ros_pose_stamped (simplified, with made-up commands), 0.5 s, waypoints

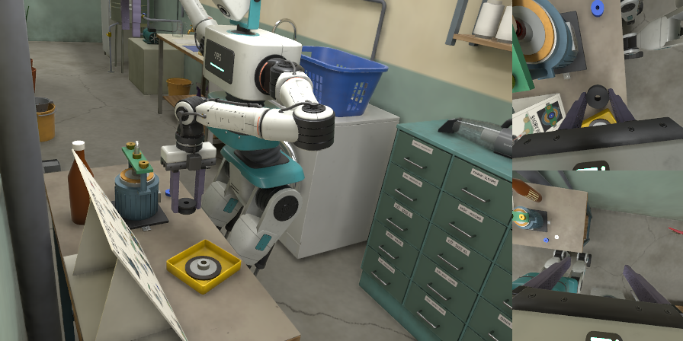R 340 -278 1206, 0 0 -100, 0 -100 0, 128. L 341 288 855, 0 0 -100, -100 -1 0, 51. Base. Camera 699 1192 1432, -47 -77 -43, -87 48 11
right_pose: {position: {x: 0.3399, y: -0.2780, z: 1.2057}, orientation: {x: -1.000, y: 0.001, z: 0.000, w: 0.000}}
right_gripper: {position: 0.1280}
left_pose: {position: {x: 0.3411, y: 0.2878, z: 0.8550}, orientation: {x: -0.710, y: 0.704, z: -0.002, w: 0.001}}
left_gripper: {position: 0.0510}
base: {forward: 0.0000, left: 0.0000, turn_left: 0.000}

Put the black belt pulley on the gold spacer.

right_pose: {position: {x: 0.3400, y: -0.2781, z: 1.2057}, orientation: {x: -1.000, y: 0.001, z: 0.000, w: 0.000}}
left_pose: {position: {x: 0.3483, y: 0.2323, z: 0.9589}, orientation: {x: -0.710, y: 0.705, z: -0.001, w: 0.000}}
left_gripper: {position: 0.0410}
